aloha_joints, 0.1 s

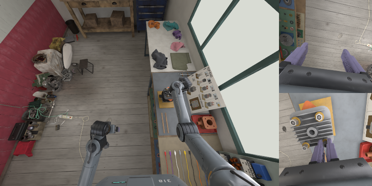R joints 27 3 -3 64 70 -94 111, 534 -331 227, 0 0 -100, 0 -100 0, 12. L joints -29 7 -11 135 1 -105 12, 251 201 289, 0 0 -100, 0 100 0, 94. Torso joints 779. Base. Head -2 66. Camera 219 -1 1008, 40 -1 -92, -3 -100 0
[-0.507, 0.120, -0.199, 2.358, 0.026, -1.838, 0.207, 1.00, 0.475, 0.053, -0.047, 1.122, 1.215, -1.645, 1.946, 0.13, 0.779, 0.000, 0.000, 0.000, -0.027, 1.156]

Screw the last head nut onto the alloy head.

[-0.507, 0.120, -0.199, 2.358, 0.026, -1.839, 0.207, 1.00, 0.485, 0.049, -0.042, 1.108, 1.251, -1.639, 2.046, 0.29, 0.779, 0.000, 0.000, 0.000, -0.027, 1.156]
